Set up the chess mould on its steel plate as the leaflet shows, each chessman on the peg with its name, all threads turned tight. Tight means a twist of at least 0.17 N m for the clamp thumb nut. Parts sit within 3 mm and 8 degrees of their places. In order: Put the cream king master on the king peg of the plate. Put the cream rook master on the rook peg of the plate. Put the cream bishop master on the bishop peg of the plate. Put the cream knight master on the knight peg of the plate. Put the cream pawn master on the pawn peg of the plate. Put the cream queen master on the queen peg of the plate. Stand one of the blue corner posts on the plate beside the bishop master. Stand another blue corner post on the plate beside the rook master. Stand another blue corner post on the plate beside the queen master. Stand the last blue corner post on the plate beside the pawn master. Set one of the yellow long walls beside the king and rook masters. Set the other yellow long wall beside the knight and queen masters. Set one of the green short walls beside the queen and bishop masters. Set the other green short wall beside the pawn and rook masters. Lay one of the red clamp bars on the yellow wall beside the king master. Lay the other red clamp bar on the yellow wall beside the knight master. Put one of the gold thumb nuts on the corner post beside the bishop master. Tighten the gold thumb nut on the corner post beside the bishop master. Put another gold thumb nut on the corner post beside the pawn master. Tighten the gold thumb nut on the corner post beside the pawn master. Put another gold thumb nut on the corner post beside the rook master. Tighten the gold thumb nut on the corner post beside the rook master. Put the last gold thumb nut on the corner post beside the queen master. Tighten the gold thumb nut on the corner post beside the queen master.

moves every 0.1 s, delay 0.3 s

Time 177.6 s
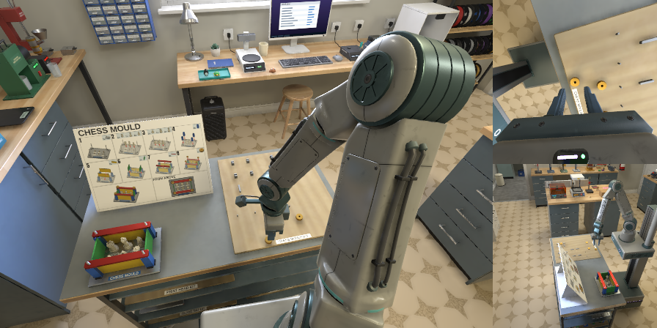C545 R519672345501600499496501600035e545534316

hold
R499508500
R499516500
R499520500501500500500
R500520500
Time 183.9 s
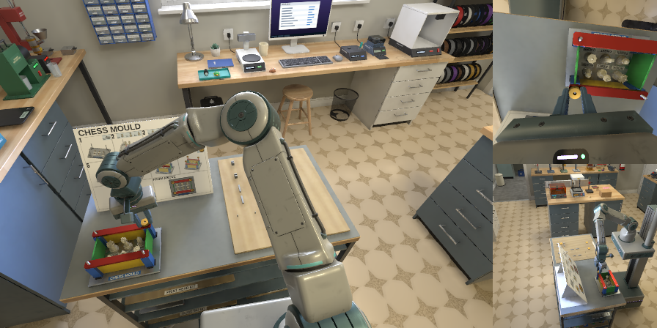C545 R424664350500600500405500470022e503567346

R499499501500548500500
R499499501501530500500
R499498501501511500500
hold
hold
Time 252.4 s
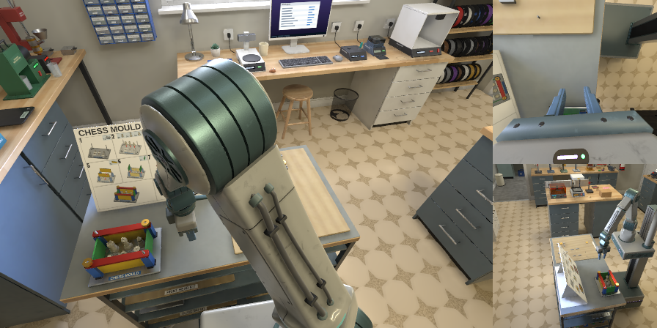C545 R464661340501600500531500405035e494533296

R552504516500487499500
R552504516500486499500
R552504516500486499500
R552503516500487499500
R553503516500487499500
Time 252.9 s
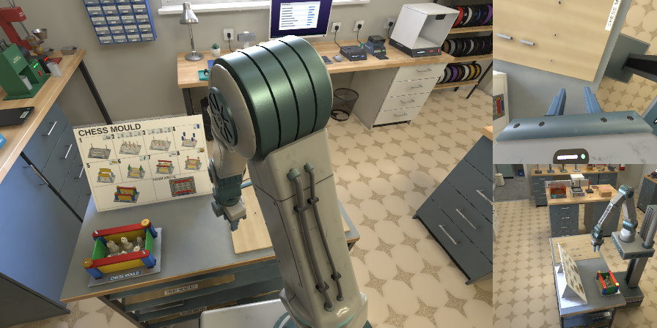C545 R495664350501600500556500417035e509531305

R553504516500486499500
R552504515499486500500
R552504515499487500500
R552504516500487499500
R547507514500488499500
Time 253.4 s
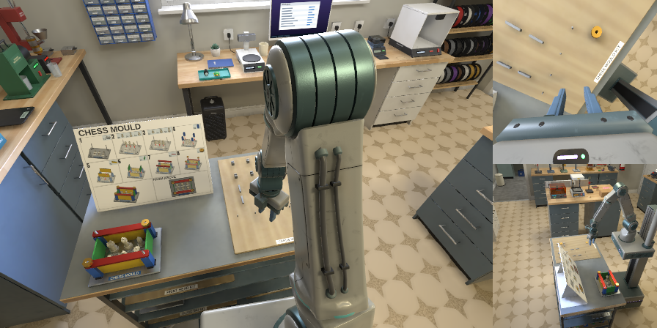C545 R523666358501600500575499434035e524532313

R539510512500490499500
R524513507500494499500
R509515503
R501510501501499500500
hold
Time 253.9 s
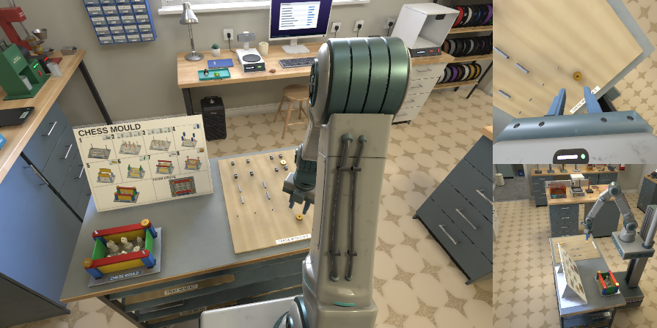C545 R545669365501600499587498450035e534535320

R500500499500500500500
hold
R499501500
R499508500
R498516500
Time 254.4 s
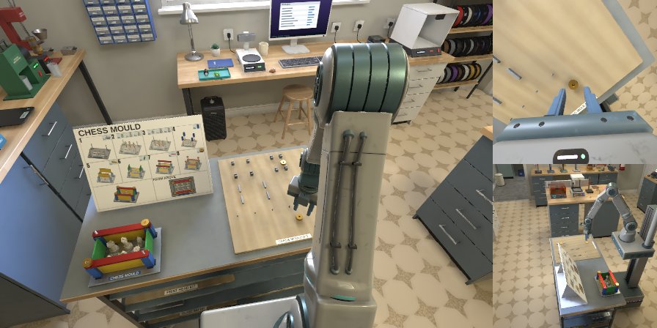C545 R548673366501600500588499452035e536538324

R498521500
R499521500501500500500
R500517500
R500512500
R500506500
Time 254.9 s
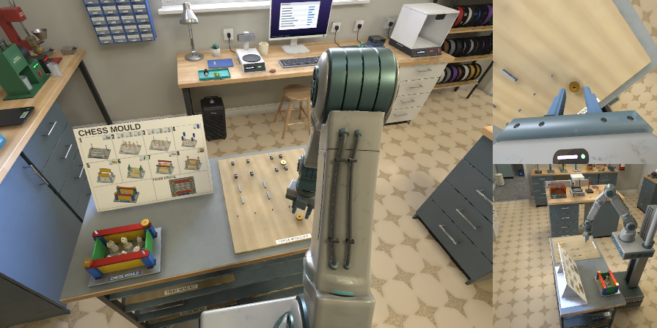C545 R547679365501600499588498452035e537541328

R500502500
hold
hold
R500500500500500500465
hold
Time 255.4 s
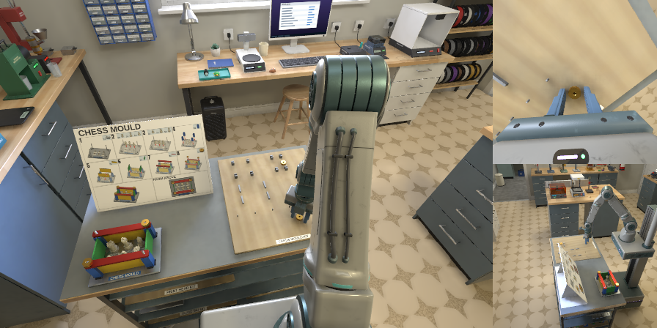C545 R547684365501600500588499452035e538544332

hold
hold
R500494500
R499484500500499500500
R489478499500490500500
R471478496499474500500
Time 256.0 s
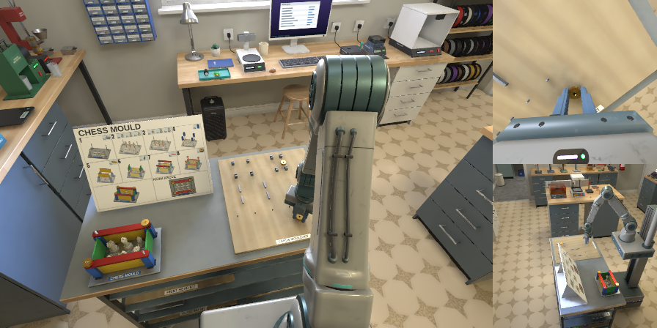C545 R547684365501600500588499452022e537544331

R456482493499461500500
R448487492499453500500
R446491492499450500500
R445492492499450500500
R444492491499450500500
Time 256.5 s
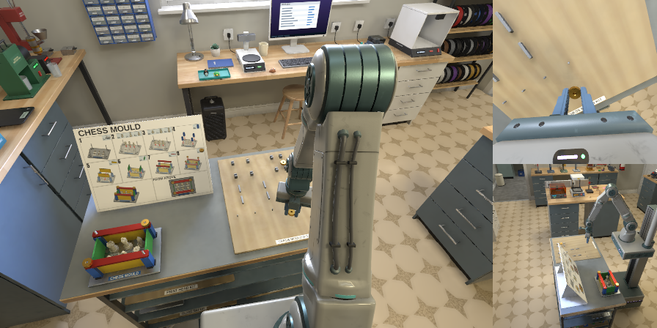C545 R533674364501600500600499493022e531537322

R444492492500449500500
R445492492499449500500
R445492492499450500500
R445492492499450501500
R445492491499450501500
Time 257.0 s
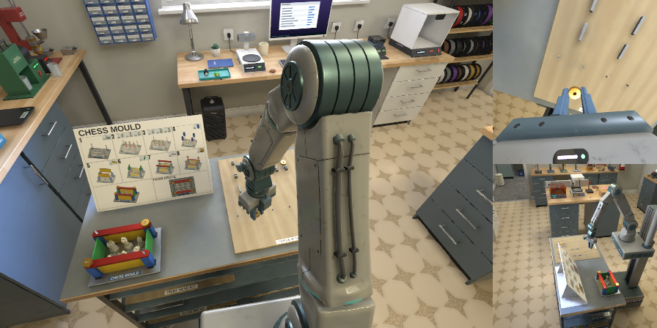C545 R507670360502600500570499571022e525535320

R446492491500450500500
R445492492500450500500
R445492492499450501500
R445492492499450501500
R445493491500449501500
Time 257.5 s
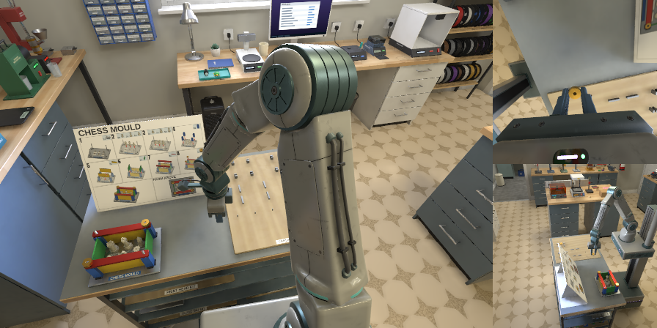C545 R474665355502600500474500597022e517538323

R445493491500449500500
R445492492500450500500
R446492492500450501500
R446492491500449501500
R445492491500449500500
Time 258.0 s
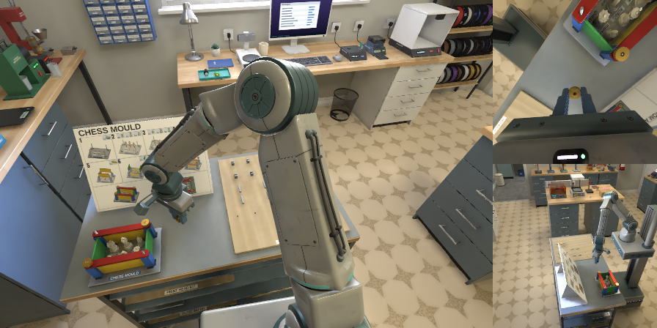C545 R447662351501600500410501544022e510546330

R445492492500449500500
R445492492500450501500
R446492492500450501500
R446492491500449501500
R450497492500453501500
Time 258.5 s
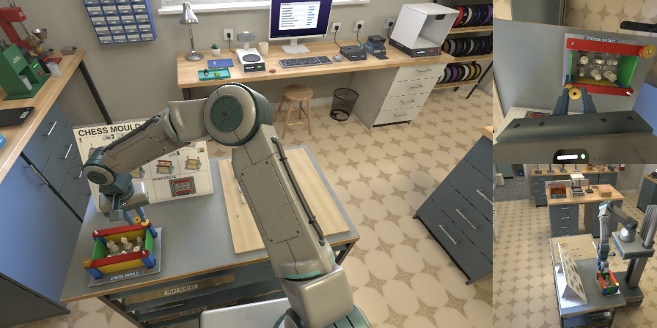C545 R418657347501600500412501453022e496560338

R459505494501462501500
R474512496501475500500
R489515498500489500500
R498513500
R501506500500500501500
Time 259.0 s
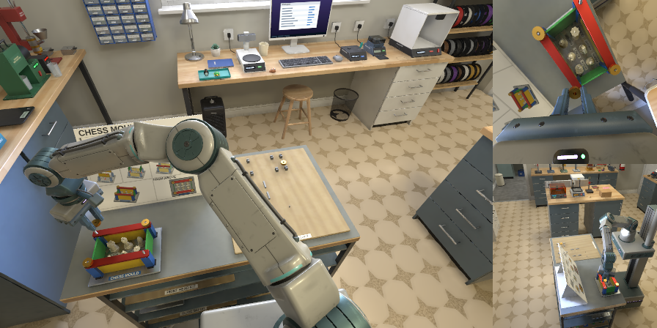C545 R391655343500600500478500402022e477578336

hold
hold
hold
R500504500
R499507500
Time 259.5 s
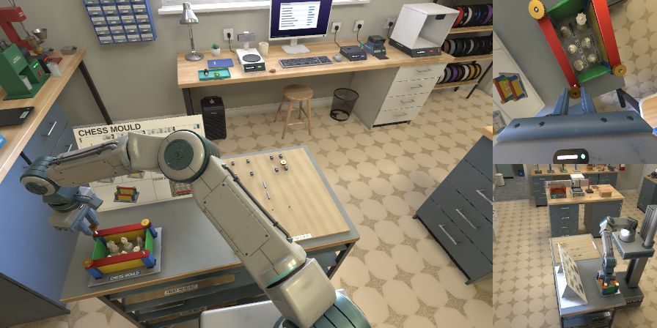C545 R388660342500600500488500401022e474582336

R499507500
R500506500e500505502
R500508500e500507503
R500509501
R500505500
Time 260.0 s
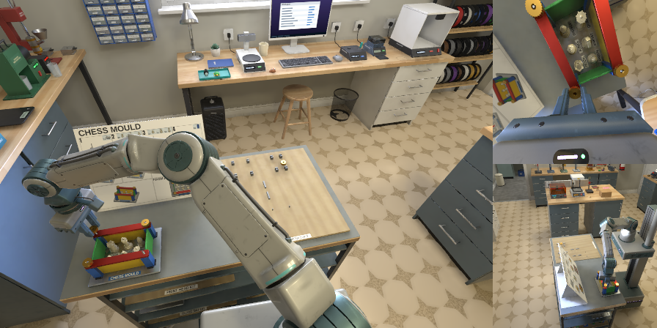C545 R388662342500600500488500401022e473583336

hold
hold
R500502501500524500500
R500503501500548500500
R501503501500558500500
R501503501500560500500
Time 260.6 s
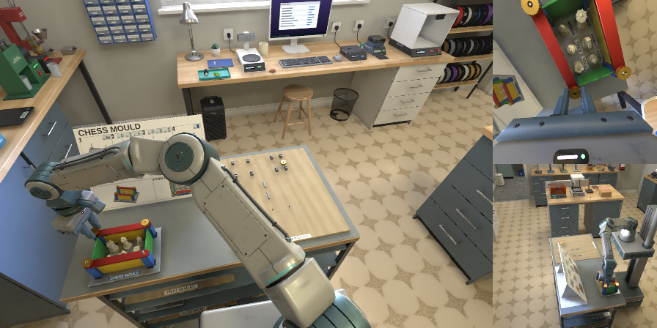C545 R388664342500600500484500401022e473584336

R501502500500560500500
R501502500500560500500e497492493
R500502500500560500500
R500502500500560500500
R500502500500560500500
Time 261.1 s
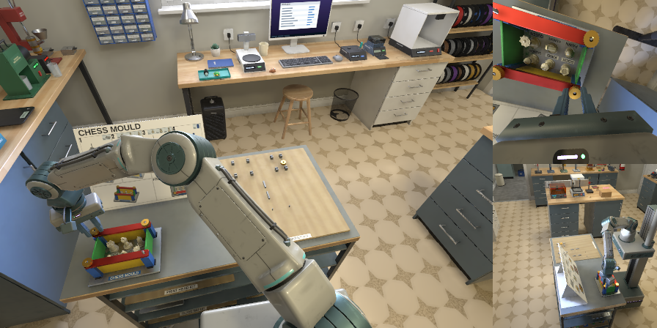C545 R388664343500600500410500456022e472579333

R500502500500560500500
R500502500500560500500
R499502500500560500500
R499502501500560500500
R499502501500560501500e495495490
